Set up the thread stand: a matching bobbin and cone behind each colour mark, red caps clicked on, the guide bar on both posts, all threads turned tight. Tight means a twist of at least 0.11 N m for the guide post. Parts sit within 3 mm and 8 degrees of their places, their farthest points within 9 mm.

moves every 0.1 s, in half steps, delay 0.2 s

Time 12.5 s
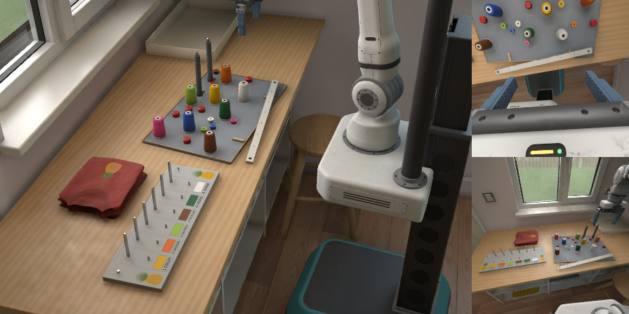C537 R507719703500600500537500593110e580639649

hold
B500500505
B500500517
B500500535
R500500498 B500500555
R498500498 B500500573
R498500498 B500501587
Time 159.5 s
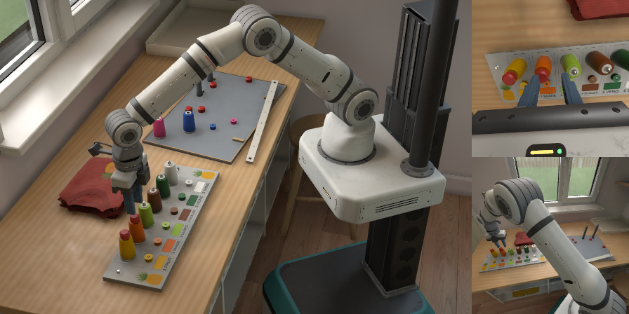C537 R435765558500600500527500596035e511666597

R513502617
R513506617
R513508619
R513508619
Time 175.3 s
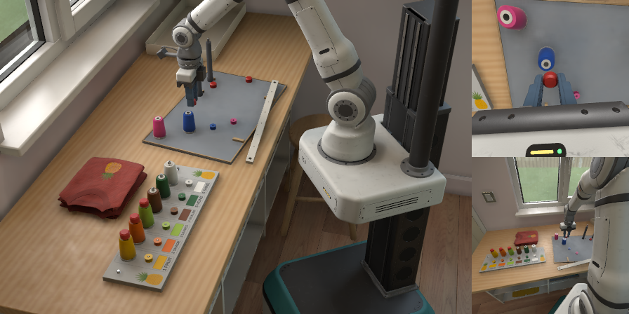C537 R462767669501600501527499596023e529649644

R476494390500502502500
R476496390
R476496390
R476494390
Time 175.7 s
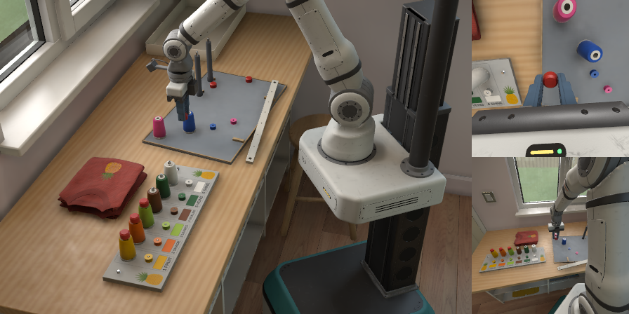C537 R457765646500600501528499596023e528648635

R476494390
R478494390
R476494392
R476492392
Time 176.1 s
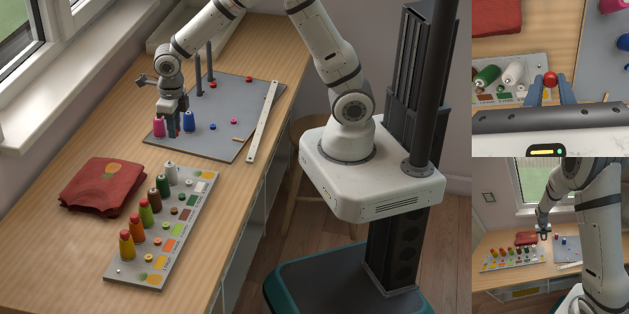C537 R452764623500600501528499596023e526649626

R476492390
R478498390
R478504392
R479514398
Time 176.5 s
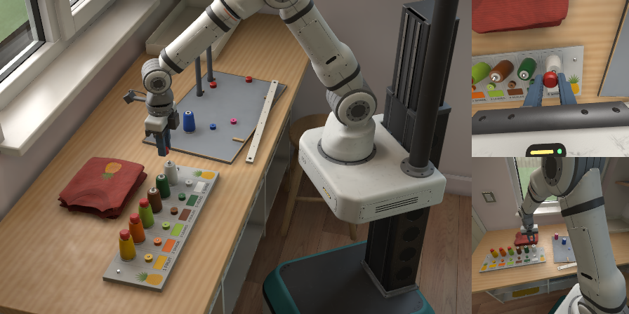C537 R447763601500600501528499596023e522652617

R481520408
R485522431
R490520451
R494512475
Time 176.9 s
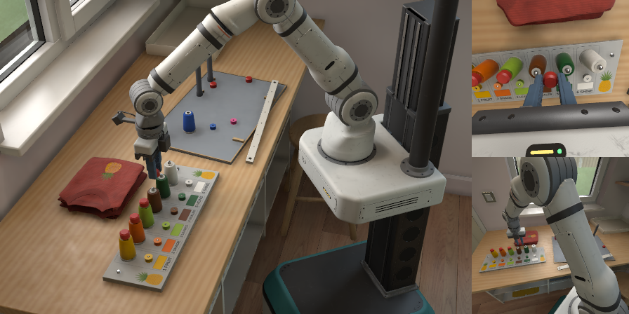C537 R443767582500600501528499596023e517657608

R497504492
hold
R502500502
hold
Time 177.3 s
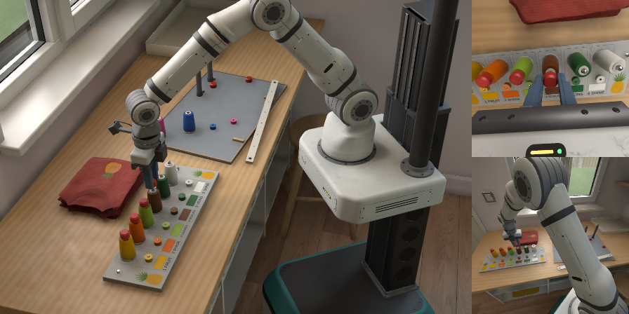C537 R443768579500600501528499596023e515659606

hold
R500506500498500500500
R500514500498500498500
R500520500
R500520500
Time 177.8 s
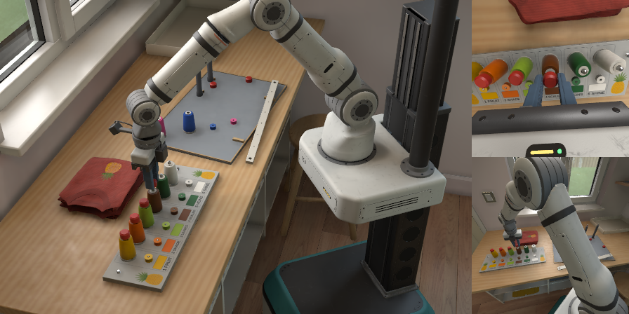C537 R443770579500600500528500596023e515659606

R500518500
R500516500
R500506500
R500500500
